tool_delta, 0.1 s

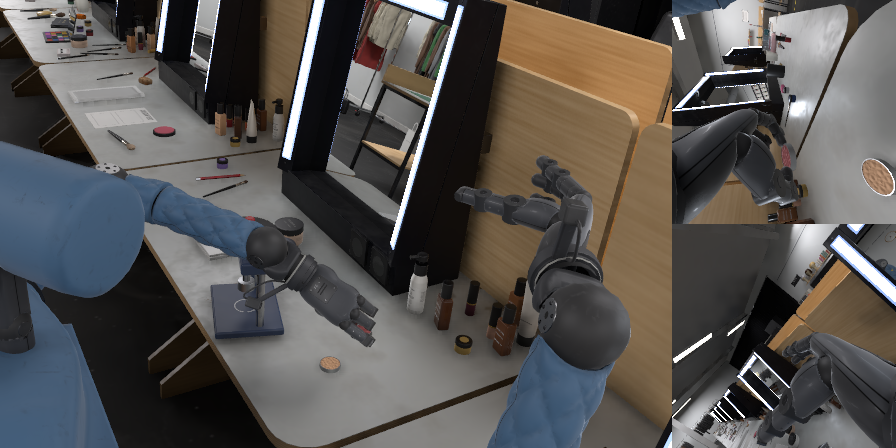R 210 305 697, -56 -4 83, 83 -3 56, 96, tips 17 -13 122, 29 106 123, 6 107 125, -18 107 121. L 100 717 983, 64 69 33, -56 13 82, 18, tips 17 -22 108, 26 -69 109, 6 -44 67, -13 -42 60. Camera 822, 3 47 88, 100 -7 0

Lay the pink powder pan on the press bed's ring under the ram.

R500500500 L525528462508502506485t500496499i500504499m500500499r500500498
